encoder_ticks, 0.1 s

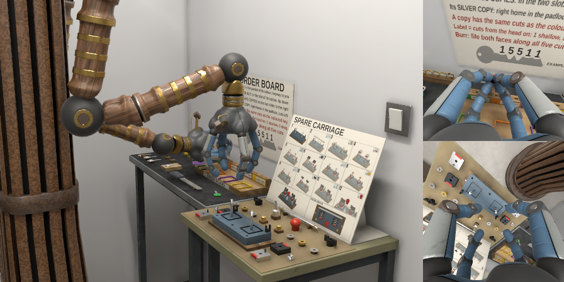R joints 13 -18 -1 130 0 -111 -97, 374 -304 184, 0 0 -100, 10 100 0, 78, tips 0 -49 179, 49 0 179, 0 48 179, -48 0 179. L joints -27 -15 8 83 -115 -28 -97, 639 195 118, 98 11 -14, 17 -63 76, 9, tips 0 12 178, 16 0 178, 0 -17 178, -16 0 178. Torso joints 679. Base. Camera -354 -1538 598, 46 86 -23, 88 -47 0
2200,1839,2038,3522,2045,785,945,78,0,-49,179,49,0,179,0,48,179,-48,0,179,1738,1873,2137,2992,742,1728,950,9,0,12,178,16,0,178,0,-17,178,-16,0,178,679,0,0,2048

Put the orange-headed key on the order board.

2200,1839,2038,3522,2045,785,945,78,0,-49,179,49,0,179,0,49,179,-48,0,179,1689,1871,2187,2987,644,1765,992,0,0,-1,171,-2,0,166,0,3,166,2,0,167,679,0,0,2048
